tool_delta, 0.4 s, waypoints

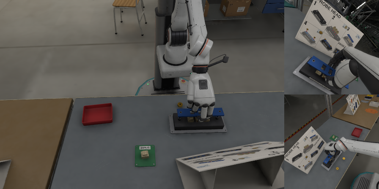R 243 737 537, 0 100 1, 1 1 -100, 36, tips 21 37 177, 34 94 179, 9 95 178, -14 61 80, -31 59 72. Base. Camera 840, -3 75 66, 100 4 0

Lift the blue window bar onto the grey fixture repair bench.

R497409512500500500485t502523494i498487497m500491496r500500500l501500500 B500500500
